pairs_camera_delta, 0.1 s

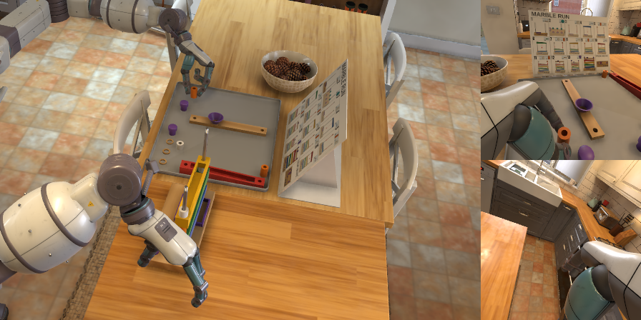R -140 239 1317, -12 75 66, 85 42 -33, 119, tips 21 -14 152, 30 130 154, 6 130 155. L -156 -240 2212, -18 98 11, -98 -18 2, 7, tips 21 -38 153, 24 -75 155, 8 -55 80. Base. Camera 1345, 12 -75 -65

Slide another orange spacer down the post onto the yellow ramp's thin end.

R: position x=+0 y=+1 z=+0 rotation rx=+0.1 ry=+0.0 rz=-0.1 thumb thumb_x=+0 thumb_y=+0 thumb_z=+0 | L: position x=+6 y=+1 z=-52 rotation rx=+0.2 ry=-1.4 rz=-1.2 grip=-7 thumb thumb_x=+1 thumb_y=-7 thumb_z=-2 index index_x=+1 index_y=+6 index_z=-2 middle middle_x=+0 middle_y=+0 middle_z=-1 | base forward=+0 left=+0 turn_left=+0.0
